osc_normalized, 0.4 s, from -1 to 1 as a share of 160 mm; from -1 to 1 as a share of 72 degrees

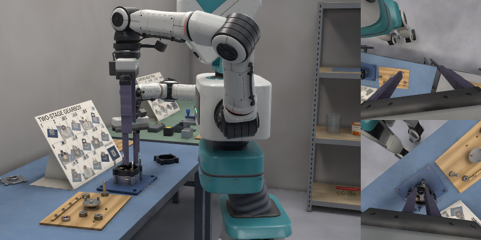R 375 -229 949, 0 0 -100, 90 43 0, 25. L 337 285 1201, 0 0 -100, 0 100 0, 128. Base. Camera 235 1485 1450, -2 -98 -20, -100 2 0

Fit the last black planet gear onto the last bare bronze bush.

[0.011, -0.010, -0.011, 0.035, 0.037, 0.007, 1.00, 0.000, 0.000, 0.000, 0.000, 0.000, 0.000, -1.00, 0.000, 0.000, 0.000]
